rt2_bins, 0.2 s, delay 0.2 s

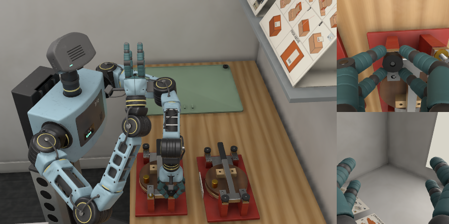R 350 -69 680, -25 60 75, 29 -70 66, 99, tips 19 -58 131, 19 58 131, -19 58 131, -19 -58 131. L 471 -88 123, 0 0 -100, -94 -33 0, 16, tips 19 16 131, 19 -16 131, -19 -16 131, -19 16 131. Base. Camera 806 -1008 1282, -27 73 -63, 94 35 0

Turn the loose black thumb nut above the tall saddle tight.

0 128 128 128 128 128 128 28 128 128 128 128 128 128 128 128 128 128 128 128 128 128 128 128 128 219 241 128 124 128 128 132 128 128 132 128 128 124 128 128 128 128
